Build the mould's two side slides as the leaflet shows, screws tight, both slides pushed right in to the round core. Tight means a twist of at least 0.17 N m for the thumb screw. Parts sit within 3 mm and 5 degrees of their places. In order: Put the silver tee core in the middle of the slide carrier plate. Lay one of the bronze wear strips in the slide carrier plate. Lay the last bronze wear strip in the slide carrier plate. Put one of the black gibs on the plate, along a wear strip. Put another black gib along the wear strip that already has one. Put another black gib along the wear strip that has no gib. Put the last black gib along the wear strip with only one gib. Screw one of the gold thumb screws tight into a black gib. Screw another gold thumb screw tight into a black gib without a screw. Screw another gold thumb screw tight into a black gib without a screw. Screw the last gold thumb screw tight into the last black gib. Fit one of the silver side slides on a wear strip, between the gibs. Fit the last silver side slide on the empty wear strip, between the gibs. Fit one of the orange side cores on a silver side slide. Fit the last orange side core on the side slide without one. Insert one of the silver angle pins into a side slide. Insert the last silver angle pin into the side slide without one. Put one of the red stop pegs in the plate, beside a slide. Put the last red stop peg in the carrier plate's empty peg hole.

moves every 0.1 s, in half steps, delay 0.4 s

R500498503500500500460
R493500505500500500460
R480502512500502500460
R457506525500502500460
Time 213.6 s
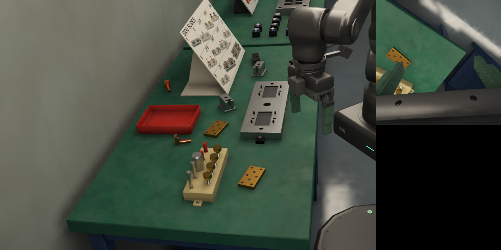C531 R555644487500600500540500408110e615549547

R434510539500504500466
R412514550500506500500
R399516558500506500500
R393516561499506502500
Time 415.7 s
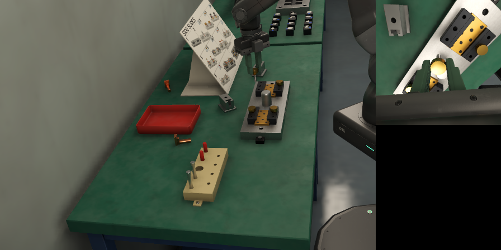C531 R536672624500600499586500551024e594553584

R500512500500500500500
hold
R501498498
hold
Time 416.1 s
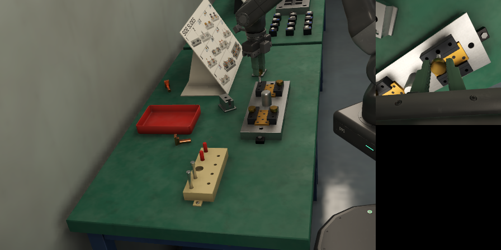C531 R540679634500600500568500574024e590556591

hold
hold
hold
R502500497
hold
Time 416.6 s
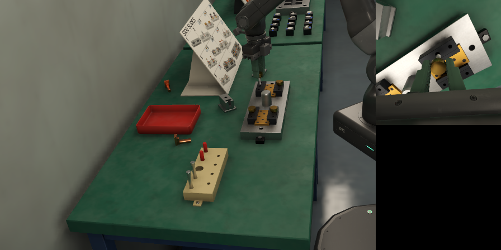C531 R540681634500600500568500574024e589557591

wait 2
R498500499
R498504499
R498506499
R500506500
R501506498
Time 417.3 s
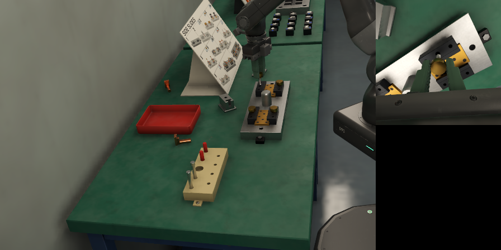C531 R540681634500600500568500574024e589557591

R501506498
R501504498
hold
R503500500
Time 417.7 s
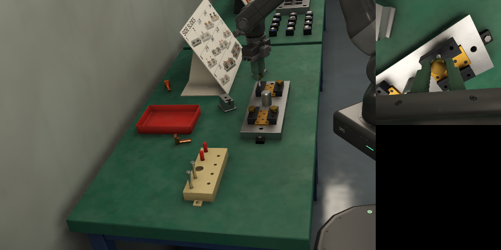C531 R539683634500600500568500574024e588557592

hold
hold
hold
R501506498
R501514498
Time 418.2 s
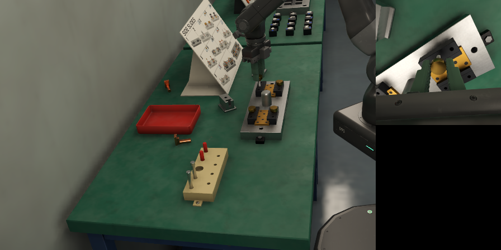C531 R540684634500600500568500574024e587558592

R501518498
R501516498
R501512498
R502508497
hold
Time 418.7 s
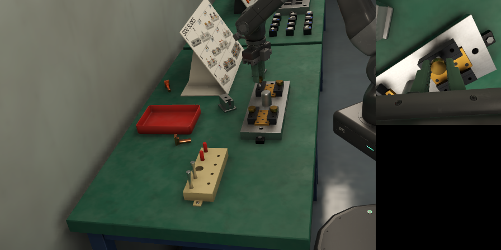C531 R540686634500600500568500574024e586558593

hold
R500502497502550501500
R500502497502598501500
R500502497500616500500
